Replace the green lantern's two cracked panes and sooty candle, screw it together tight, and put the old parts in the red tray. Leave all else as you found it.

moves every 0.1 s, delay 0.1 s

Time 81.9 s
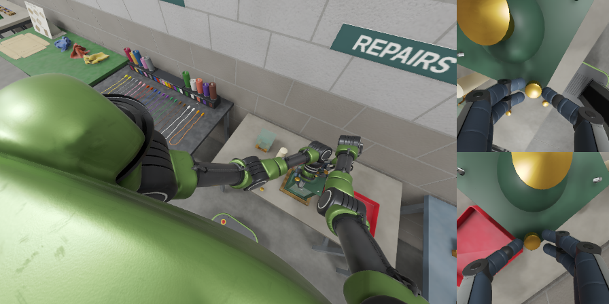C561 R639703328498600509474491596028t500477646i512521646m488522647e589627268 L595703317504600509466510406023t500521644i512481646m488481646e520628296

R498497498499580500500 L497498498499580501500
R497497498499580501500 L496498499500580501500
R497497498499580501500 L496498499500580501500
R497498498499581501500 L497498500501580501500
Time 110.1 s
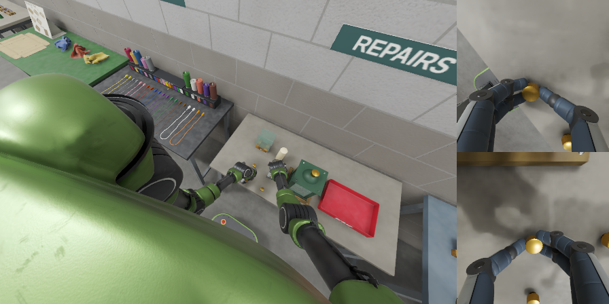C561 R572750341496600493453492412014t500483644i512513645m488515645e558642260 L530751331493600497593507536014t500516644i512485645m488484645e461656273

R500499499
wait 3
R500500499t500511496i500493497m500489496 L499501498t500490497i500509497m500510497
Rt500505499i500497499m500495499 Lt500496499i500504499m500504499
R499500499t500499500i500501500m500501500 Lt500501500i500499500m500499500
R500497498t500498500i500502500m500502500 L499501499t500502500i500498500m500498500
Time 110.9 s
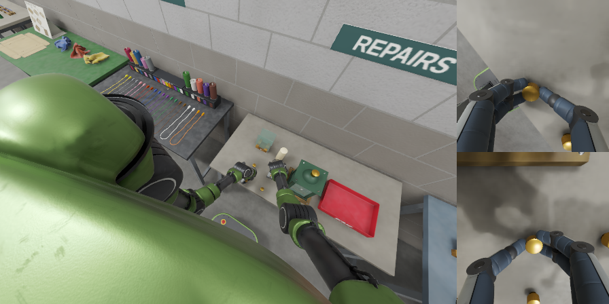C561 R572750341497600493453492412015t500483645i512513646m488516646e558642260 L530750331493600497593507536015t500516644i512484646m488484646e461656273

R501483498500502500500t500497500i500503500m500503500 Lt500503500i500497500m500497500
R503465497500505500500t500496500i500504500m500504500 L499499499t500505500i500497500m500497500
R506445496500513499500t500489500i500513500m500511500 L500485498500501500500t500514501i500489500m500489500
R509433493500521499500t500489501i500514501m500512501 L501467498500502500500t500524501i500482500m500482500
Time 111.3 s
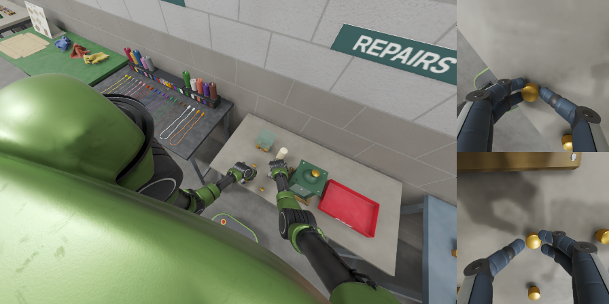C561 R573745341496600493451492413022t500479645i512517646m488519646e558644256 L530750331493600497593508536021t500519644i512480646m488480646e461655272

R512426491500527499500 L505448498500506500500t500519501i500485500m500485500
R514423491500530499500 L509436498500509500500t500509500i500491500m500491500
R515423491500531499500t500498500i500503500m500502500 L512429498500512500500t500501500
R515423491499531498500 L513427498500513500500
